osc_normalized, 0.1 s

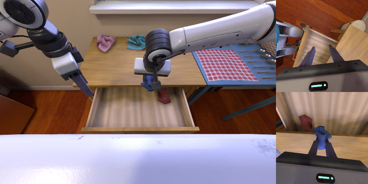R 454 -54 885, 35 -2 -94, 9 100 2, 27. L 365 214 945, -3 -1 -100, 83 56 -3, 61. Base. Head 0 58. Camera 139 0 1272, 53 0 -85, 0 -100 0

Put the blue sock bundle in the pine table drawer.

[-0.075, 0.028, -0.021, -0.007, 0.001, 0.023, 0.58, 0.000, 0.000, 0.000, 0.000, 0.000, 0.000, 0.05, 0.000, 0.000, 0.000, 0.000, 0.000]
